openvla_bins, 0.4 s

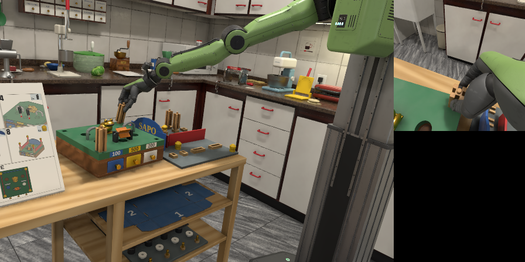R -284 -87 1198, -37 92 -14, -76 -21 61, 5, tips 16 34 123, 15 63 125, 7 45 63, -10 43 56. Base. Camera 1225, 12 -95 -28

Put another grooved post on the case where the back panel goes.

117 116 122 125 123 145 33 128 118 130 127 140 130 128 128 128 128 128 128 128 128 128
